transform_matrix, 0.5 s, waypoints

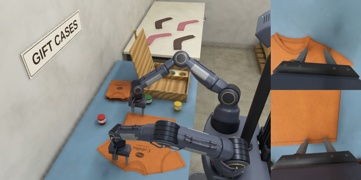R 597 -196 26, 0 0 -100, 100 0 0, 56. L 598 187 27, 0 0 -100, 100 0 0, 57. Base. Camera 280 912 1113, 22 -76 -61, -97 -25 -5
right matrix: 0.003 1.000 -0.005 0.597 1.000 -0.003 -0.001 -0.196 -0.001 -0.005 -1.000 0.026; gripper: 0.056
left matrix: 0.003 1.000 0.002 0.598 1.000 -0.003 0.000 0.187 0.000 0.002 -1.000 0.027; gripper: 0.057
base: 0.000 0.000 0.000

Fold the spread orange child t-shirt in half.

right matrix: 0.012 1.000 0.003 0.600 1.000 -0.012 0.001 -0.197 0.001 0.003 -1.000 0.015
left matrix: 0.001 1.000 0.004 0.601 1.000 -0.001 0.001 0.187 0.001 0.004 -1.000 0.016
